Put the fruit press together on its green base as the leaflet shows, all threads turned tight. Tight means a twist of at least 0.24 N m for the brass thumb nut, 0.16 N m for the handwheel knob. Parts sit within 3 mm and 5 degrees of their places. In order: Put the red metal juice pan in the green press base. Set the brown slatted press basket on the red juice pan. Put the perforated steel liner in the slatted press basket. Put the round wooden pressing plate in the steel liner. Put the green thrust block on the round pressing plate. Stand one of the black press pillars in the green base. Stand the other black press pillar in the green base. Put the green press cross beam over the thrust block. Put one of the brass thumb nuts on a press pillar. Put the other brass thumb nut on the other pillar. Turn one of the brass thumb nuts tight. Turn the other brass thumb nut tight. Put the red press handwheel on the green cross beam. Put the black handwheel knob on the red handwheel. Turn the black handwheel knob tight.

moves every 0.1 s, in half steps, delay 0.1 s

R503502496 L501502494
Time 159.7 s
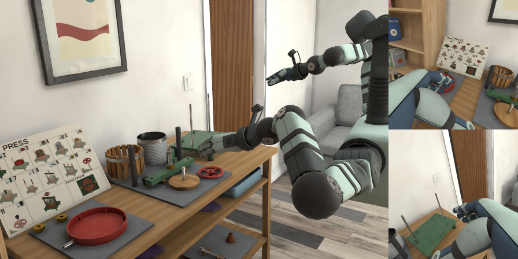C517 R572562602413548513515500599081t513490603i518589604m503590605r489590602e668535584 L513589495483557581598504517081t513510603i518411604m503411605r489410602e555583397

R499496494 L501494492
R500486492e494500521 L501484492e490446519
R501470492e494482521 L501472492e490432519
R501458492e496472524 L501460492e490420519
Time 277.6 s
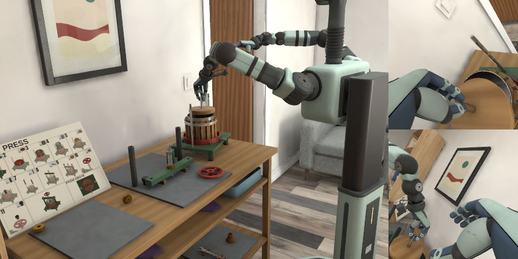C517 R549544693454575452418443490060t512503605i517575605m504575606r490576602e663530708 L504589669501600499558499418005t512471604i519457605m504451605r492464546e529530583

R492492490 L498500512502496502500
hold
hold
hold
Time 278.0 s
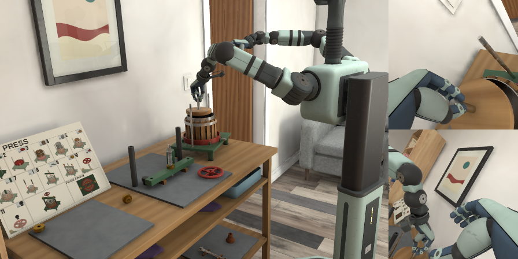C517 R544542691454575452419443489060t512503605i517575605m504575606r490576602e657529706 L501591674500600500562500421005t512471604i519457605m504451605r492464546e529530589

hold
R500502502 L502498502
R501502504
L504496499
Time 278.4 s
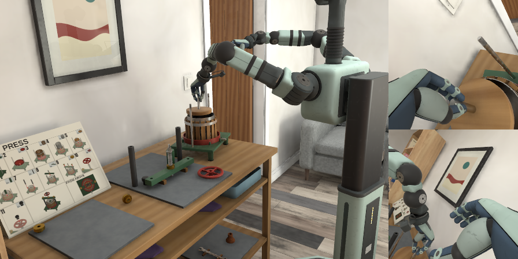C517 R544542691454574452419443490060t512503605i517575605m504575606r490576602e657529706 L501591674500600500562500421005t512471604i519457605m504451605r492464546e529530589

hold
hold
L502496498
R502498498 L504498501
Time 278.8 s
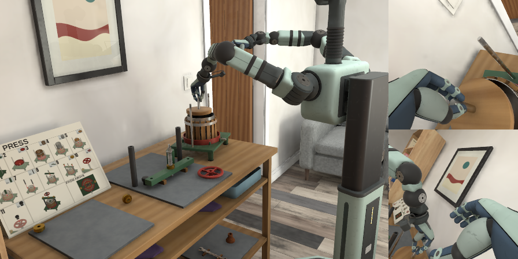C517 R544542691454574452419443489060t512503605i517575605m504575606r490576602e657530706 L502591674500600500562500421005t512471604i519457605m504451605r492464546e529530589

L510502500502500498500
L516504501505500497500
hold
L506498499
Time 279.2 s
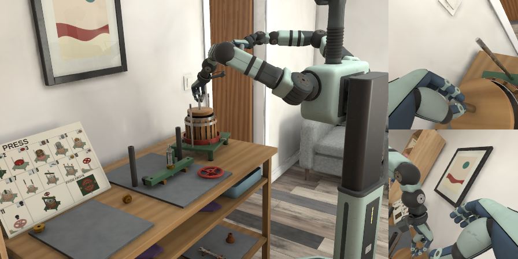C517 R543542691454574452419443490060t512503605i517575605m504575606r490576602e657530706 L503592675502600502562501421005t512471604i519457605m504451605r492464546e529531588

hold
hold
hold
hold
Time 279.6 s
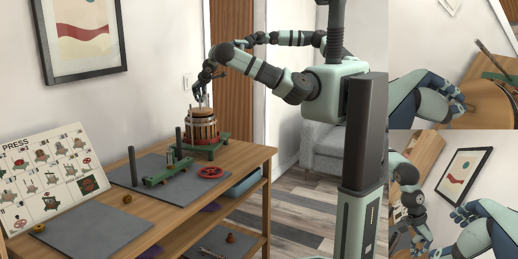C517 R543542691454574452419443490060t512503605i517575605m504575606r490576602e657530706 L503592675502600502562501421005t512471604i519457605m504451605r492464546e529531588

L505496497
L507496497
hold
hold
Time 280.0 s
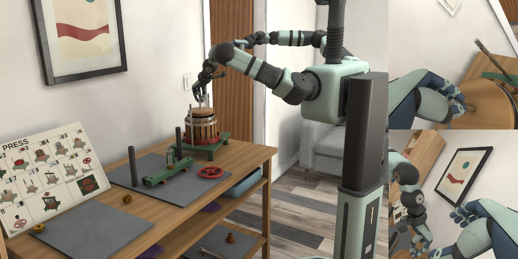C517 R543542691454574452419443490060t512503605i517575605m504575606r490576602e657530706 L503592675502600502562501421005t512471604i519457605m504451605r492464546e529531588

L505502497500500502500
L505506497501500504500
L503510496
L502510498
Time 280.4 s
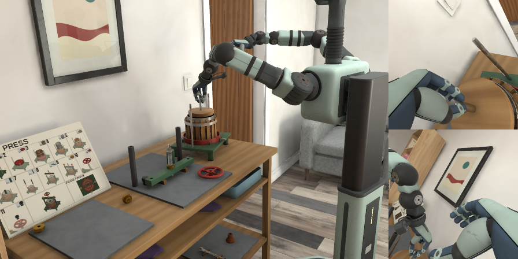C517 R543542691454574452419443490060t512503605i517575605m504575606r490576602e657530706 L504593674500600502562502421005t512471604i519457605m504451605r492464546e529531588

L504510499
L504508499
L502504498
hold
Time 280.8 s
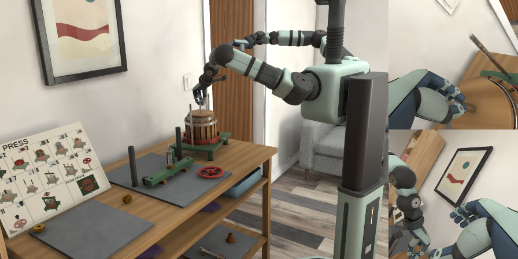C517 R543542691454574452419443490060t512503605i517575605m504575606r490576602e657530706 L504595674500600503562502421005t512471604i519457605m504451605r492464546e528533588

hold
hold
L504516499502500500500
L502538498504500503500
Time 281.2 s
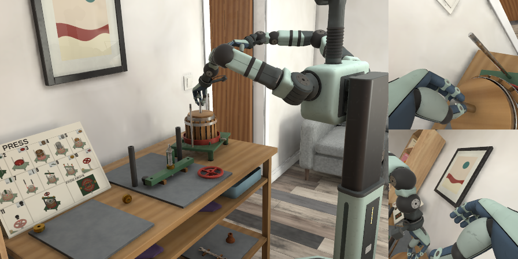C517 R543542691454574452419443490060t512503605i517575605m504575606r490576602e657530706 L503596674500600503562502421005t512471604i519457605m504451605r492464546e528533588

L502554498
L504558499
L505562497
L505562497
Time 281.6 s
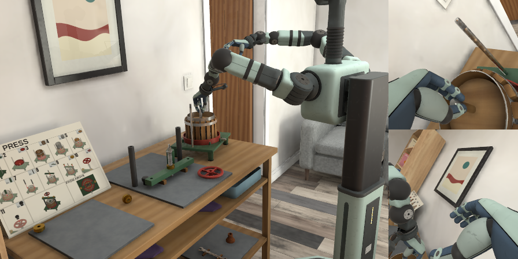C517 R543542691454574452419443490060t512503605i517575605m504575606r490576602e657530706 L503607674499600504562504421005t512471604i519457605m504451605r492464546e526537588

L505560497
L504556499
L504540499
L504524499
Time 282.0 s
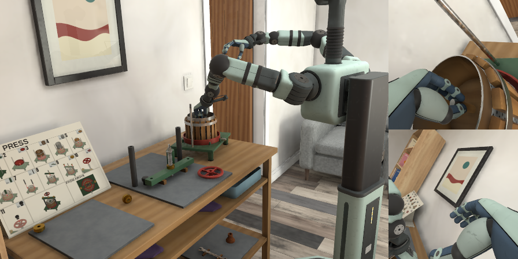C517 R543542691454574452419443490060t512503605i517575605m504575606r490576602e657530706 L503620674499600504562504421005t512471604i519457605m504451605r492464546e524543590

L502508498
hold
hold
hold
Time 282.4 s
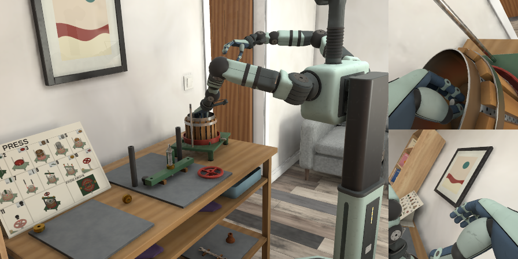C517 R543542691454574452419443490060t512503605i517575605m504575606r490576602e657530706 L503624674499600504562504421004t512471604i519457605m504451605r492464546e523545591

L502498500
L502498502
L500498502
L499498504
hold
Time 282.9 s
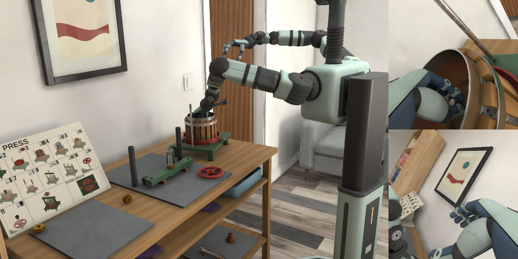C517 R544542691454574452419443490060t512503605i517575605m504575606r490576602e657530706 L503624675499600504562504421004t512471604i519457604m504451605r492464546e524545592

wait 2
L504500499t499493498m500507497
Lt500497499m500502499
Lt500501500i500499500m500499500
hold
Lt500501500i500498500
Lt500501500i500498500m500499500
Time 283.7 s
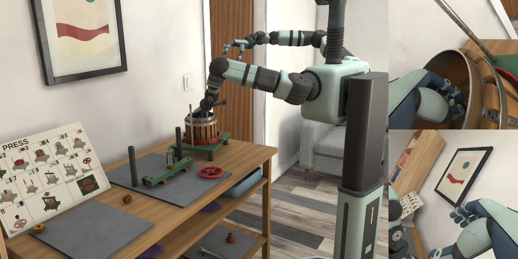C517 R544542691454574452419443490060t512503605i517575605m504575606r490576602e657530706 L503624675499600504562504421007t512472604i519456604m504449605r492464546e524545592

Lt500503500i500496500m500497500
Lt500507500i500491501m500493500r500501503
Lt501508500i501487501m501491500r500501504
Lm501494500r500501504
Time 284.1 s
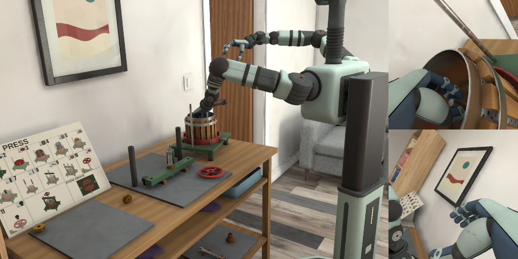C517 R544542691454574452419443490060t512503605i517575605m504575606r490576602e657530706 L503624675499600504562504421014t511475604i519452605m504446605r492464547e524545592

Li500493500m501498500r500501505
Li500497500r500501504
Lr500501504
hold
